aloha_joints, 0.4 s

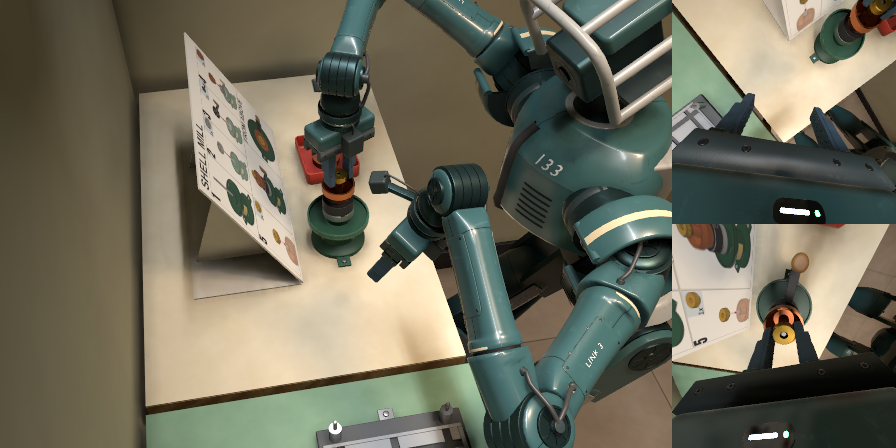R joints 126 31 -109 105 -61 83 131, 410 -103 985, 1 0 -100, -89 -45 0, 28. L joints 85 46 -50 128 -83 100 34, 368 124 1027, 27 -31 -91, -74 -68 1, 78. Torso joints 290. Base. Camera 581 836 1894, -12 -67 -73, -99 17 0
[1.491, 0.802, -0.878, 2.229, -1.455, 1.752, 0.590, 0.71, 2.191, 0.537, -1.908, 1.838, -1.068, 1.451, 2.283, 0.25, 0.290, 0.000, 0.000, 0.000]

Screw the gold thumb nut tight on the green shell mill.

[1.491, 0.802, -0.878, 2.229, -1.455, 1.752, 0.590, 0.71, 2.195, 0.536, -1.907, 1.834, -1.063, 1.456, 2.289, 0.44, 0.290, 0.000, 0.000, 0.000]
